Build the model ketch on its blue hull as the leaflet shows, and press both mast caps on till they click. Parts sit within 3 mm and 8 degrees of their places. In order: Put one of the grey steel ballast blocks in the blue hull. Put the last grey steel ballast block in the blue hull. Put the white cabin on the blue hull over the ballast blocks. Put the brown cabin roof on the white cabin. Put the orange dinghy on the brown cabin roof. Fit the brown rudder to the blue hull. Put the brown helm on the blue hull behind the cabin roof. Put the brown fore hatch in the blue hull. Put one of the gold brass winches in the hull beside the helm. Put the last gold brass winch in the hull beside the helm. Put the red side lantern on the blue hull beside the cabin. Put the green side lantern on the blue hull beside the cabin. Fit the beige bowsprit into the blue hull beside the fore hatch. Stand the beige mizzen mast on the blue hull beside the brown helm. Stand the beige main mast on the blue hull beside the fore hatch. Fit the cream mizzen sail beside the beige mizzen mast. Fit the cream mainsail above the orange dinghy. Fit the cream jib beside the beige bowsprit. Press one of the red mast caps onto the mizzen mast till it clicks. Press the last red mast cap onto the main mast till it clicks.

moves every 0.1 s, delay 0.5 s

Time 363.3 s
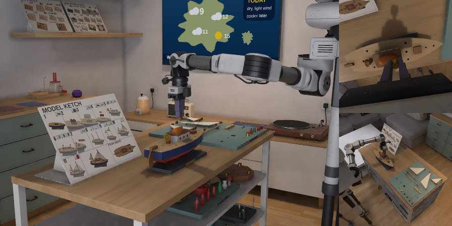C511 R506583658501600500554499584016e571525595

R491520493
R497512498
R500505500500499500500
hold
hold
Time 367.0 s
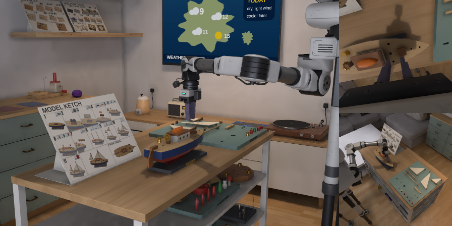C511 R522588673500600500554500584026e570526596

R541514540500500500500
R541514540
R542514540
R542514540
R542514540
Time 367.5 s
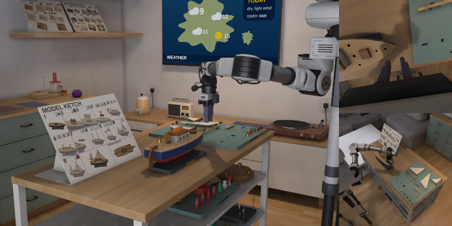C511 R544595693501600500554500584026e563527605

R542514540
R542513540
R542514540e494512554
R542514540
R542514539
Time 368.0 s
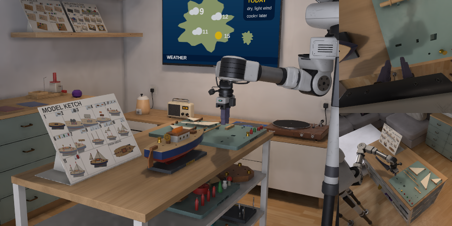C511 R563602711500600499554500584026e555529625

R535515533
R524518522
R512516511
R504509504
hold
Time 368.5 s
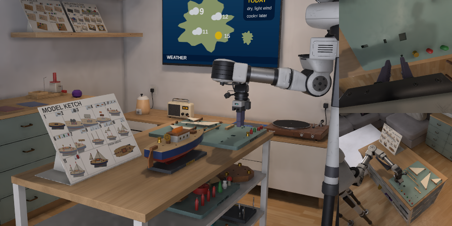C511 R587610733500600499554501584026e551534653

hold
hold
R499508500
R498515500
R498518500
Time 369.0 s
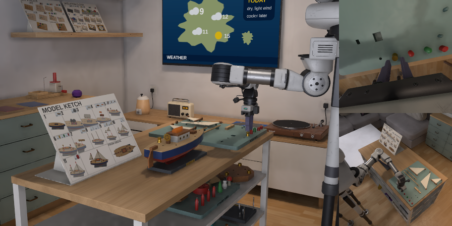C511 R598617743500600499554501584026e552538669

R499514500
R501509500
hold
R500500500
R500499500500500499474
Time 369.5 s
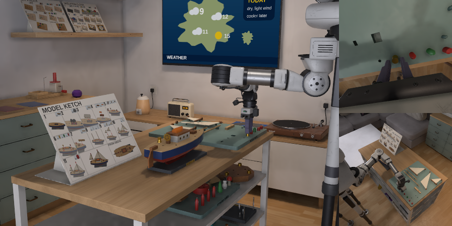C511 R597621743500600499554500584026e552540669

hold
R500500500
hold
hold
hold
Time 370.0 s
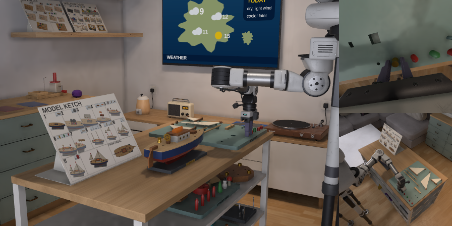C511 R598624743501600499554500584026e552542669

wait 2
R500492500
R499482499
R496470496
R492465489
R481470476
